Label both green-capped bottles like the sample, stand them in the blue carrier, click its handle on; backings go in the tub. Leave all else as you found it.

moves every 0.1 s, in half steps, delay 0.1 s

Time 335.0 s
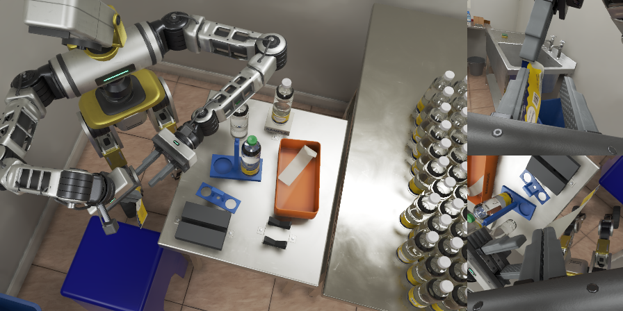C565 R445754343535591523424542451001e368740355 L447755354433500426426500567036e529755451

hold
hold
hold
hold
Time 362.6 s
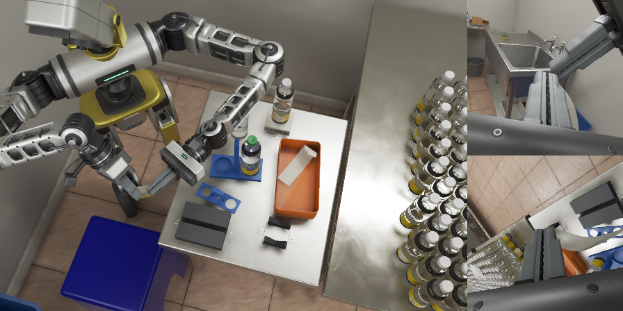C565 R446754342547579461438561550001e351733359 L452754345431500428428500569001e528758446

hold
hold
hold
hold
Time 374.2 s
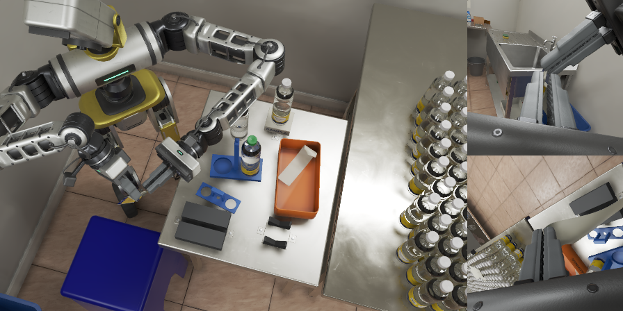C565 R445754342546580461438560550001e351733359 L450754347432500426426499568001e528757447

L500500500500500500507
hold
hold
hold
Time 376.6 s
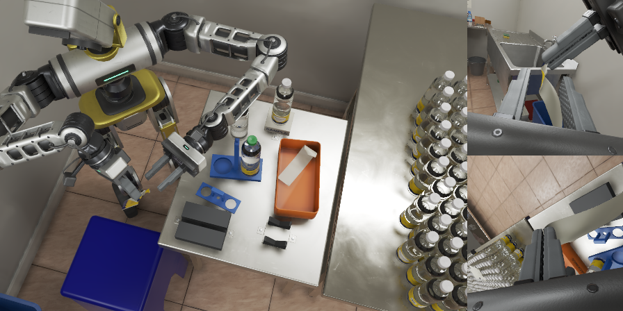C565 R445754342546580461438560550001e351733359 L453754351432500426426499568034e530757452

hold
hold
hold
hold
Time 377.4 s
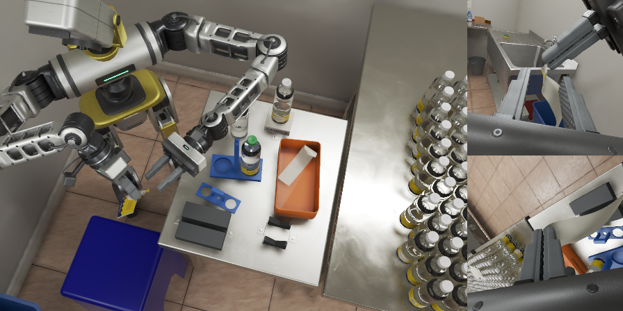C565 R445754342546580461438560550001e351733359 L453754351432500426426499568034e530757452

hold
hold
hold
hold
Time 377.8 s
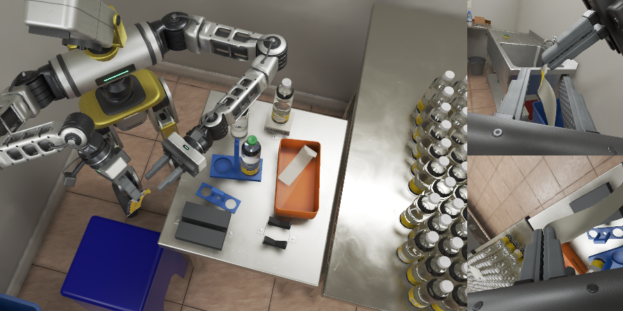C565 R445754342546580461438560550001e351733359 L453754351432500426426499568034e530757452

hold
hold
hold
hold
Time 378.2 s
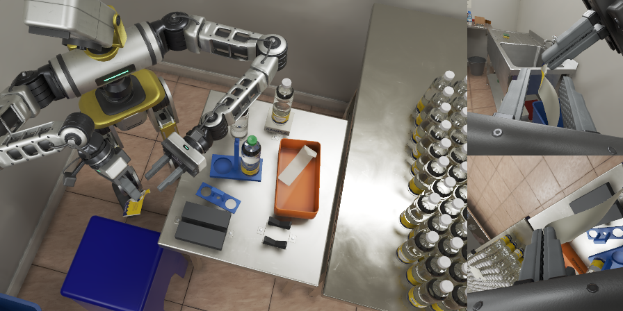C565 R445754342546580461438560550001e351733359 L453754351432500426426499568034e530757452

hold
hold
hold
hold
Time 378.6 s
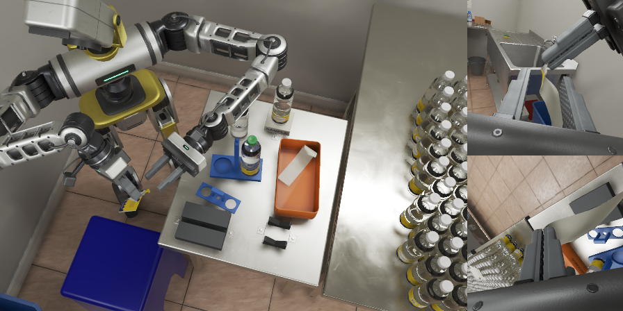C565 R445754342546580461438560550001e351733359 L453754351432500426426499568034e530757452

hold
hold
hold
hold
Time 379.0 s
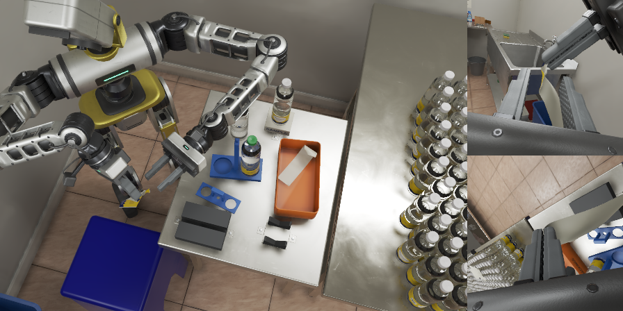C565 R445754342546580461438560550001e351733359 L453754351432500426426499568034e530757452

hold
hold
hold
hold
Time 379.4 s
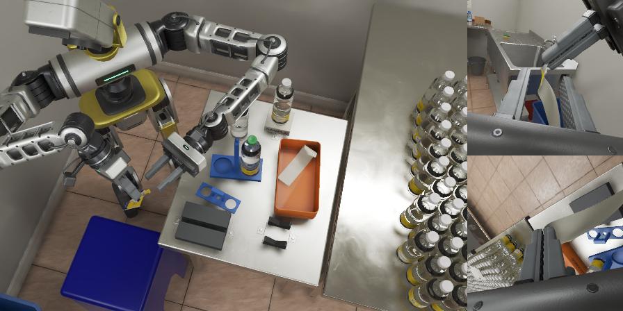C565 R445754342546580461438560550001e351733359 L453754351432500426426499568034e530757452

hold
hold
hold
hold
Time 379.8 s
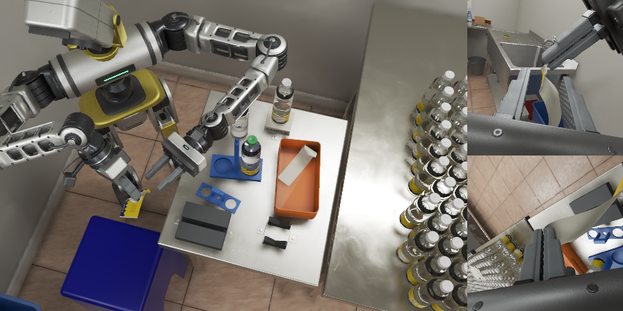C565 R445754342546580461438560550001e351733359 L453754351432500426426499568034e530757452

hold
hold
hold
hold
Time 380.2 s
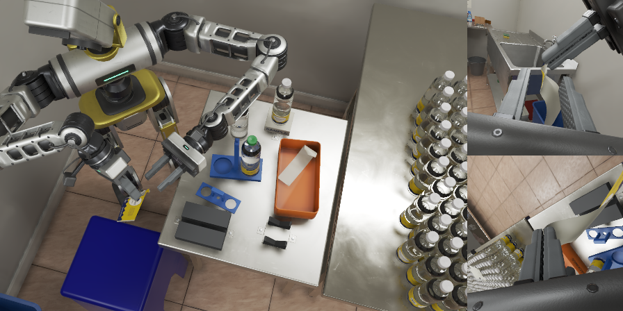C565 R445754342546580461438560550001e351733359 L453754351432500426426499568034e530757452

hold
hold
hold
hold
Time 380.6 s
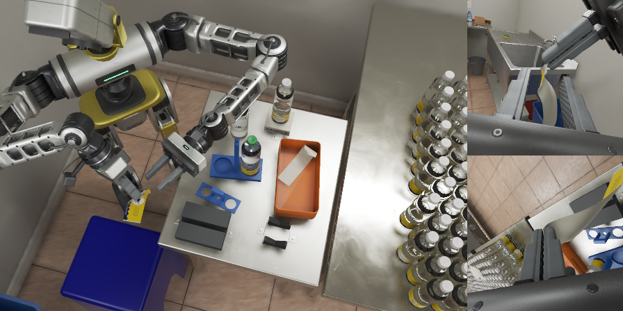C565 R445754342546580461438560550001e351733359 L453754351432500426426499568034e530757452

hold
hold
hold
hold
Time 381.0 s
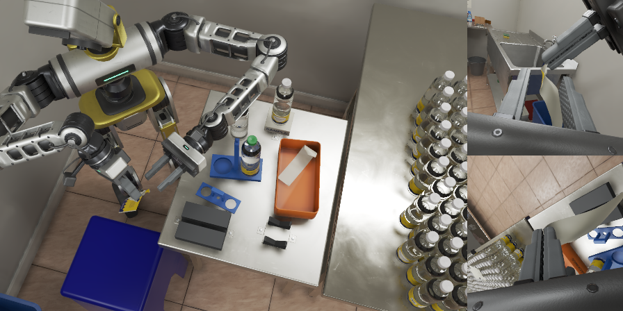C565 R445754342546580461438560550001e351733359 L453754351432500426426499568034e530757452

hold
hold
hold
hold
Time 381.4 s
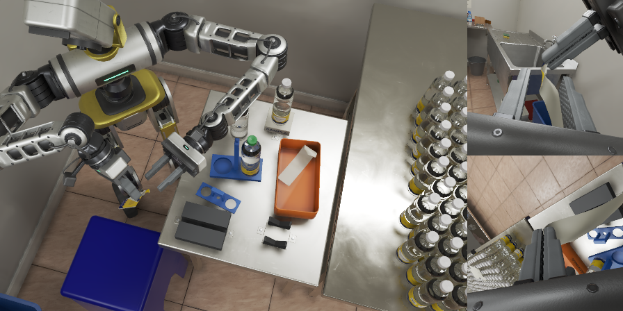C565 R445754342546580461438560550001e351733359 L453754351432500426426499568034e530757452

hold
hold
hold
hold
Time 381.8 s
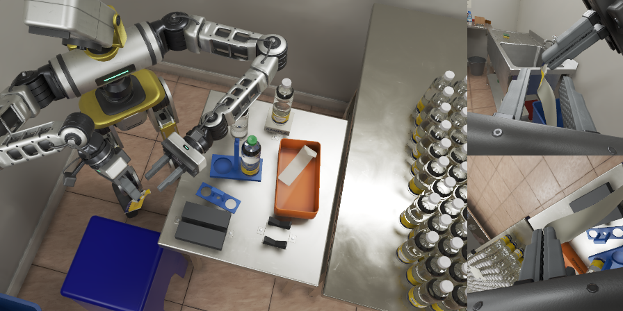C565 R445754342546580461438560550001e351733359 L453754351432500426426499568034e530757452

hold
hold
hold
hold
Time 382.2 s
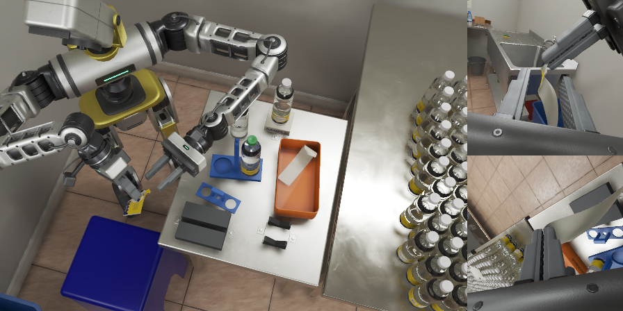C565 R445754342546580461438560550001e351733359 L453754351432500426426499568034e530757452

hold
hold
hold
hold
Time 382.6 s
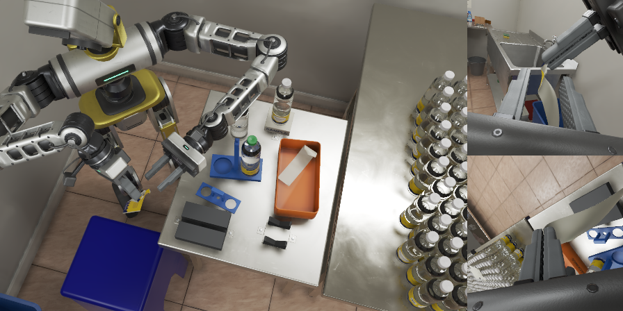C565 R445754342546580461438560550001e351733359 L453754351432500426426499568034e530757452

hold
hold
hold
hold
R500500500500506500500 L502500498500500500506
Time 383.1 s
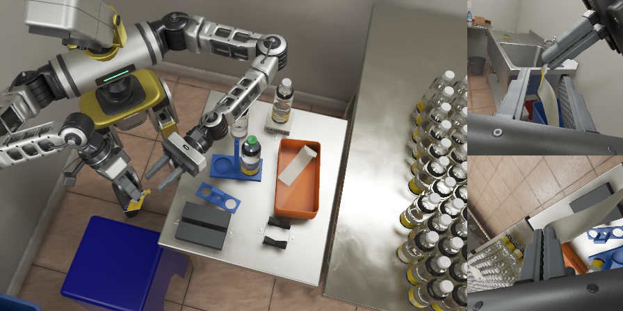C565 R445754342546580461438560550001e351733359 L453754351432500426426499568034e530757452

R500500500500512500500
R502500500500518500500 L505500495
R500500500500524500500 L507500495
R500500500500526500500 L509500495
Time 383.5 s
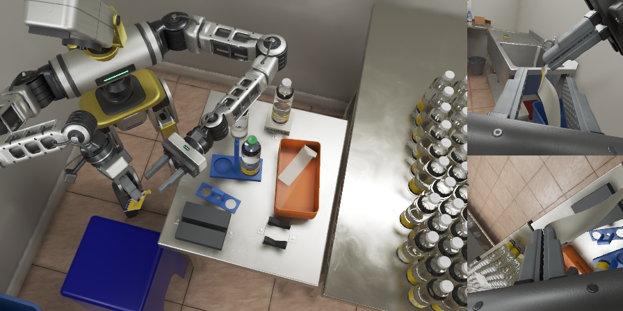C565 R445754342542580456443560556001e354731359 L454754350432500426426499568040e530758451

R500500500500526500500 L507500495
R500500500500528500500 L507500495
R500500500500528500500 L507500495
R500500500500526500500 L509498495
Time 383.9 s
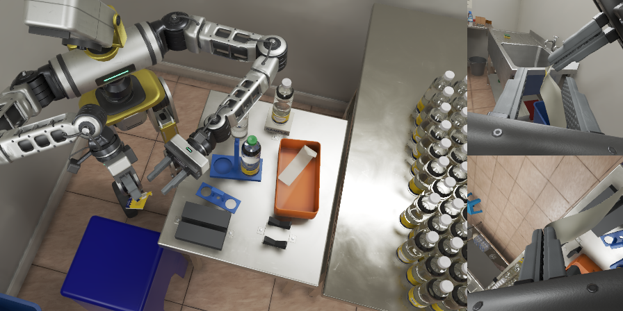C565 R445754342532580449456560567001e359728361 L455754349432500426426499568040e530758451

R500500500500526500500 L507500495
R500500500500526500500 L505500495
R500500500500526500500 L504500497
R500500500502526500500 L502500498
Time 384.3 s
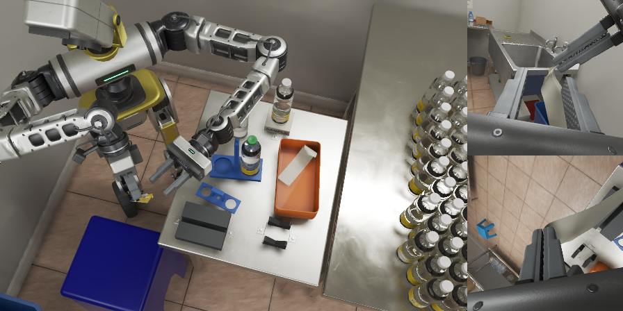C565 R445754342522580444470560574001e364725362 L457754348432500426426499568040e530759451

R500500500502526500500
R500500500500522500500
R500500502498514500500e514488510
R500500502500508500500
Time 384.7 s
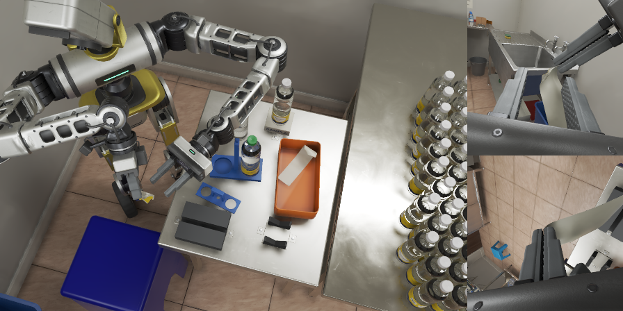C565 R445754342512580441483560578001e369723364 L457754348432500426426499568040e530759451

hold
R500500498500500500500
hold
hold
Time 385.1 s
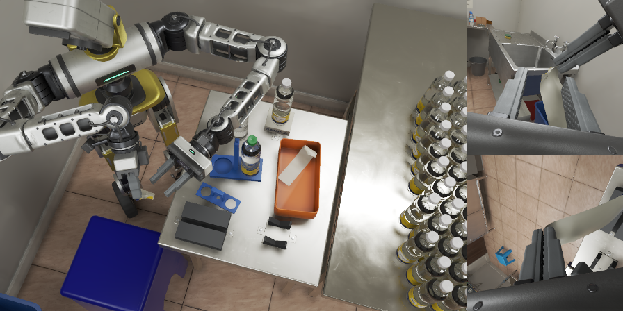C565 R445754342510580441485560578001e369723364 L457754348432500426426499568040e530759451

hold
hold
hold
hold
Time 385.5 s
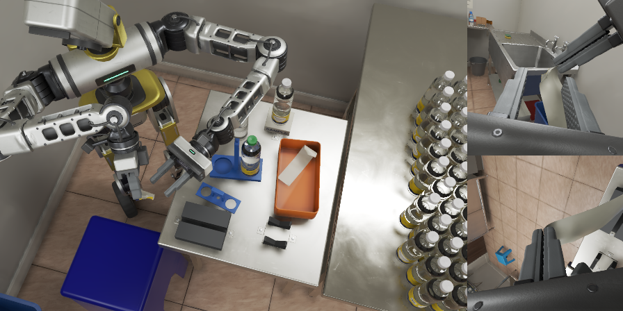C565 R445754342510580441485560578001e369723364 L457754348432500426426499568040e530759451

hold
hold
hold
hold
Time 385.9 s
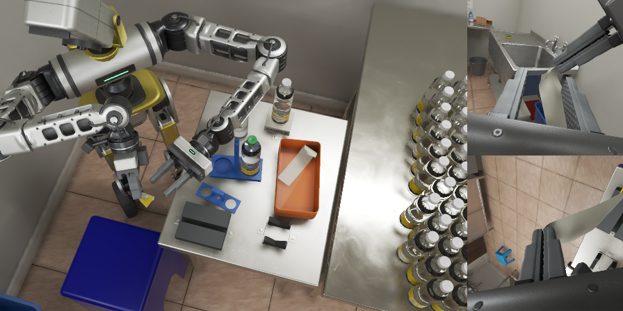C565 R445754342510580441485560578001e369723364 L457754348432500426426499568040e530759451

hold
hold
hold
hold
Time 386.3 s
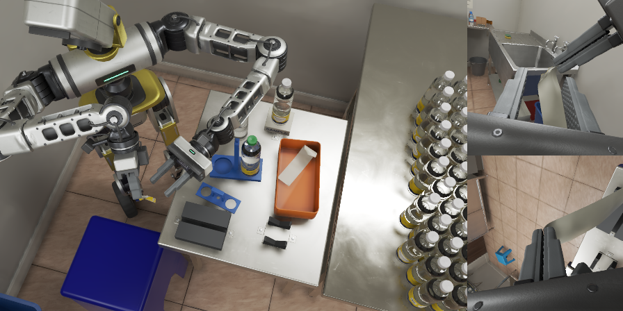C565 R445754342510580441485560578001e369723364 L457754348432500426426499568040e530759451

hold
hold
hold
hold
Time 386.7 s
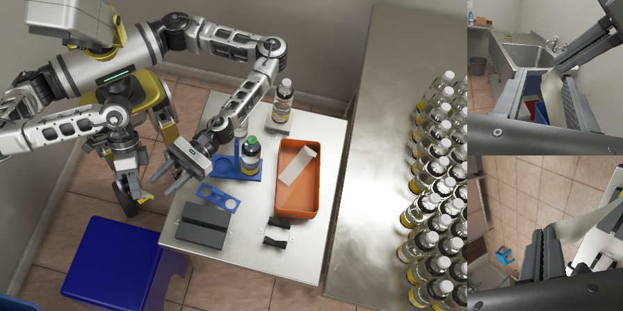C565 R445754342510580441485560578001e369723364 L457754348432500426426499568040e530759451

hold
hold
hold
hold
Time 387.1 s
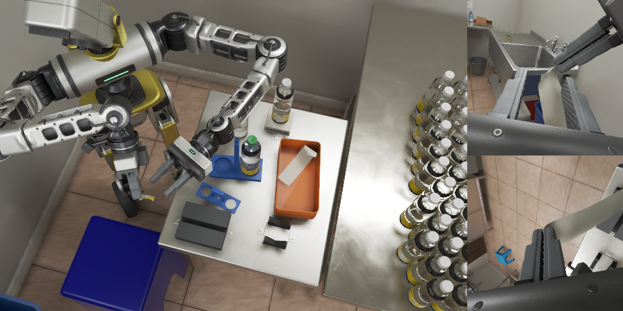C565 R445754342510580441485560578001e369723364 L457754348432500426426499568040e530759451

hold
hold
hold
hold
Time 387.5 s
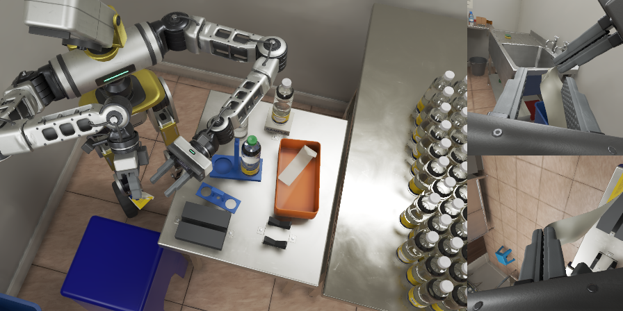C565 R445754342510580441485560578001e369723364 L457754348432500426426499568040e530759451

hold
R500500500500494500500 L500500502500500500482
R500500500500486500500 L498500502
R500500500500480500500 L496500503
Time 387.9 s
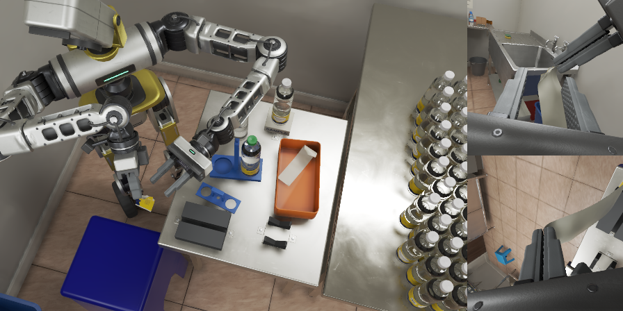C565 R445754342512580441482560578001e368723364 L457754348432500426426499568022e530759451

R500500500500474500500 L494500503
R500500500500472500500 L492500503
R500500500500472500500 L493500505
R500500500500470500500 L495500505
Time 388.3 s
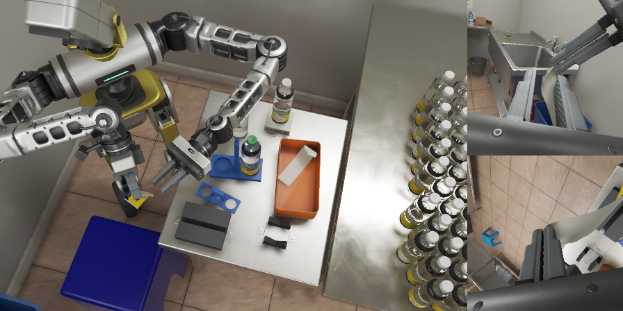C565 R445754342522580444469560574001e363725362 L456754349432500426426499568022e530758451

R500500500500470500500 L496500503
R500500500500472500500 L494500503
R500500500500472500500 L495500505
R500500500502470500500e473514494 L495500505
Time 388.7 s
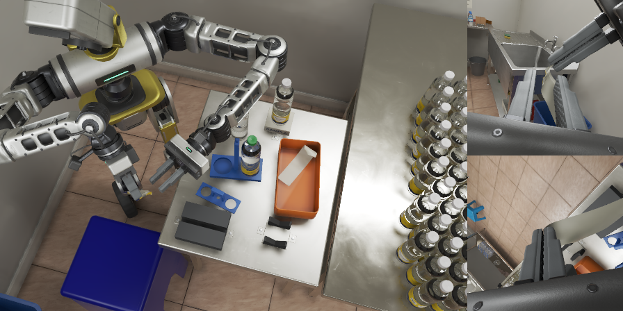C565 R445754342533580450454560565001e358729360 L455754349432500426426499568022e530758451

R500502500502470500500 L494500503
R500500498500472500500 L494500503
R500500500500472500500 L494500503
R500500500500478498500 L496498503
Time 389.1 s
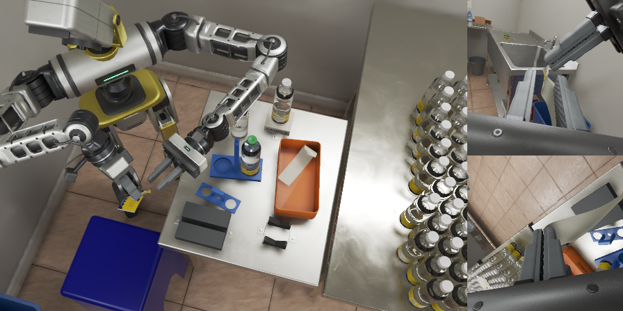C565 R445754342543580459441560554001e353732359 L453754350432500426426499568022e530758451

R498500500500484498500 L496500503
R500500500500490500500
R500500500
hold
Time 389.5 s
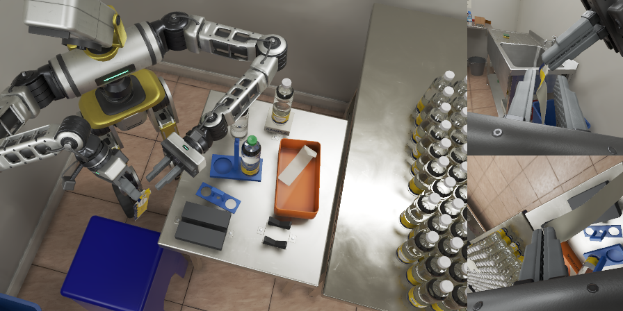C565 R445754342549580465435560546001e350735358 L453754351432500426426499568022e530757451

hold
hold
hold
hold
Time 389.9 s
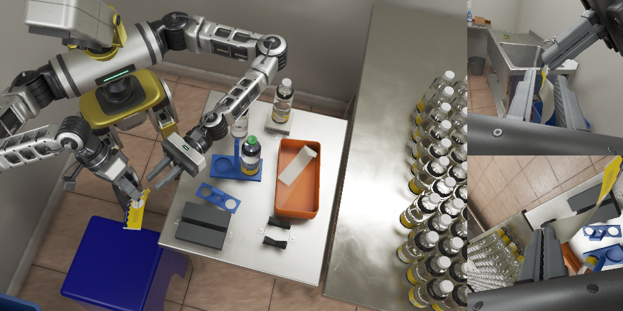C565 R445754342549580465435560546001e350735358 L453754351432500426426499568022e530757451

hold
hold
hold
hold
